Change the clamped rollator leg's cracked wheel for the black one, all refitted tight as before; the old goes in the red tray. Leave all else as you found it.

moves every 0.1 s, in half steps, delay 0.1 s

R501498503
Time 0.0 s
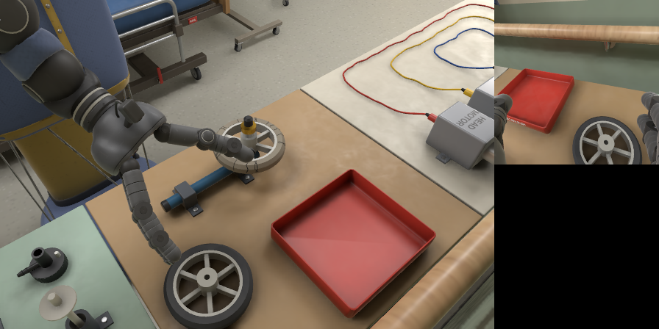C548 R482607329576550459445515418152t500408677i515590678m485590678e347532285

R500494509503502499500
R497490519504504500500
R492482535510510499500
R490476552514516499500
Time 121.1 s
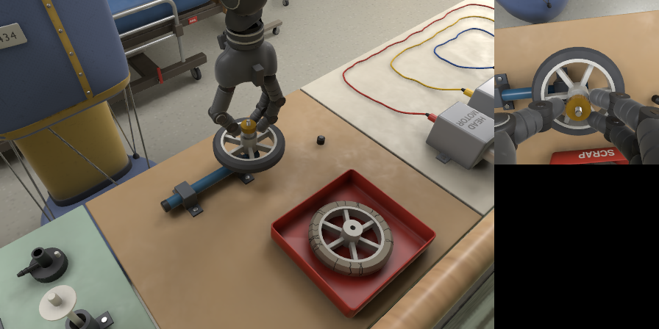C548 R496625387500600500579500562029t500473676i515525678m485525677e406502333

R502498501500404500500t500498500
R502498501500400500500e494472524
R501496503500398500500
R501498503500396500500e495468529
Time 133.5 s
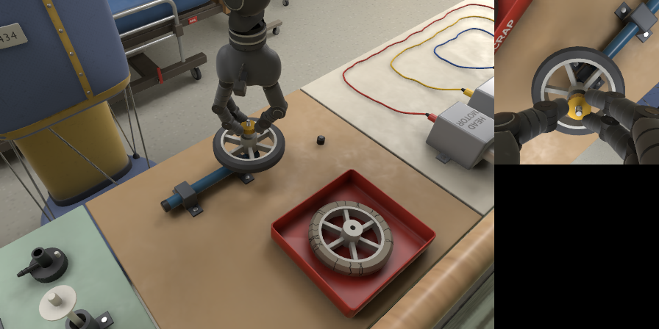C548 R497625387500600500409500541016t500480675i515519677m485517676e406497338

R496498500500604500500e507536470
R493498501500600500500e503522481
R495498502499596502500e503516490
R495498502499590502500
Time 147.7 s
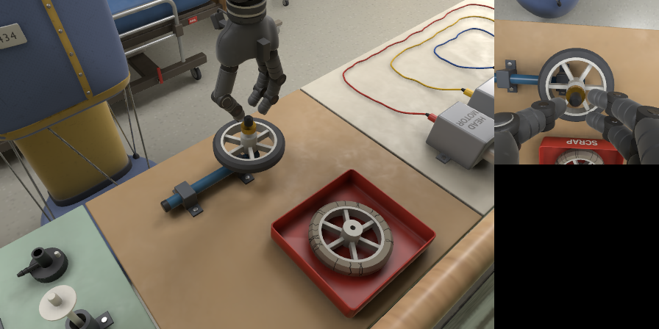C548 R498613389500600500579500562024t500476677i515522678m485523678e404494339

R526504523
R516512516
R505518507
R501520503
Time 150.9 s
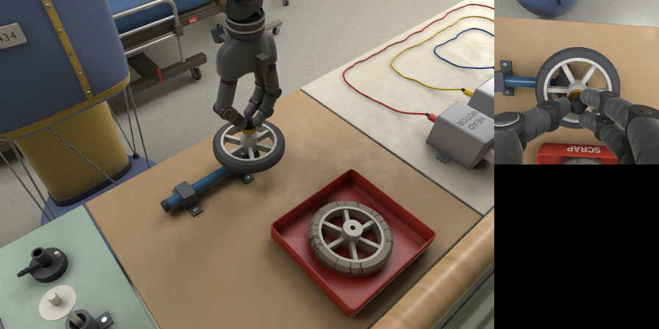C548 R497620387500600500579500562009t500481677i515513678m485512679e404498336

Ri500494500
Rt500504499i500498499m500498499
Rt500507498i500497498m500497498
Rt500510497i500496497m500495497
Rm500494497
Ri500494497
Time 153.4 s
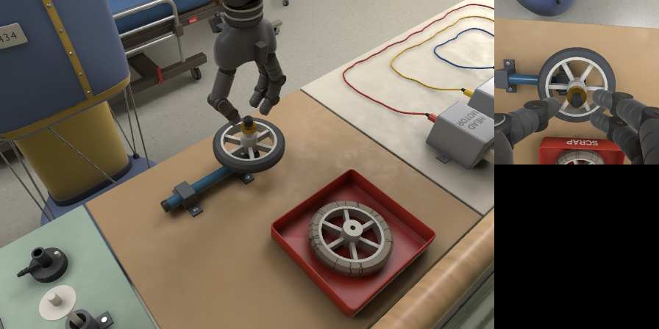C548 R496612388505600499579497562054t500460677i515536678m485536678e397492335

R471454507496500466500e423476462
R474462506494500465500i500504500e425484459
R473464508494500465500e429486463
R473464508494500465500
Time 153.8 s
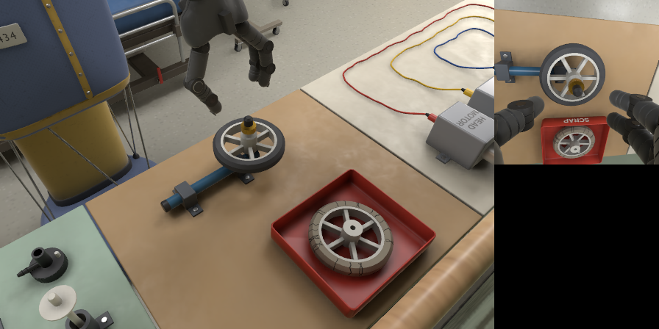C548 R491603388529596495576480562080t500448677i515550678m485550678e381487328

R473462508495500463500
R472464510495500463500
R473468508496500466500
R477472508495500472500
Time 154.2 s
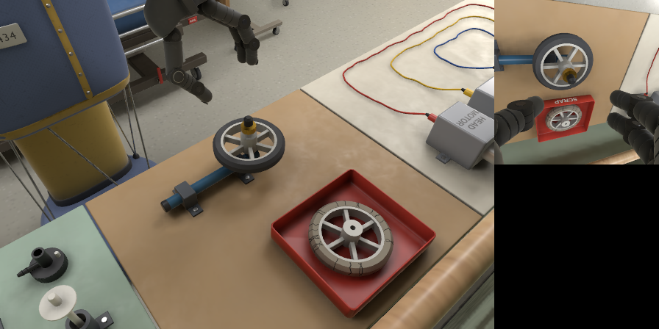C548 R485595389553584491568463563080t500448677i515550678m485550678e368485323

R484478505495500479500
R493488505497498489500
hold
R501500503500500500500
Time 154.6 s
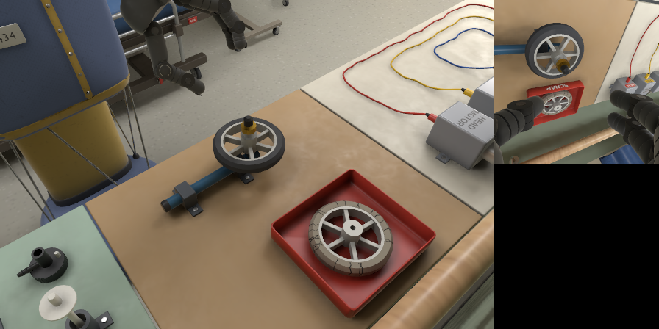C548 R483591390564577490563457565080t500448677i515550678m485550678e364484321

hold
hold
hold
hold
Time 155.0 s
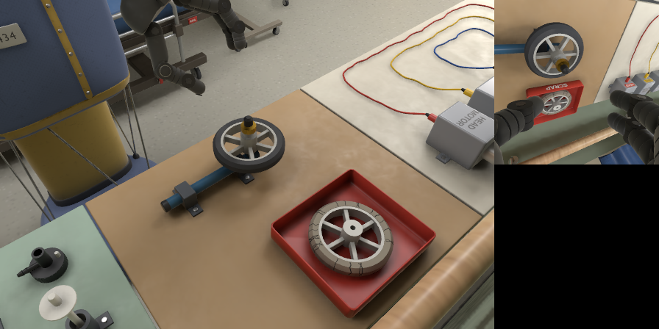C548 R483591390563577490563456564080t500448677i515550678m485550678e364484322

hold
hold
hold
hold
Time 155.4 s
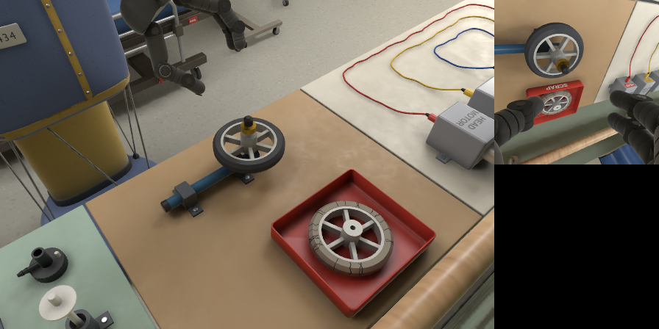C548 R483591390563577490563457564080t500448677i515550678m485550678e364484321

done
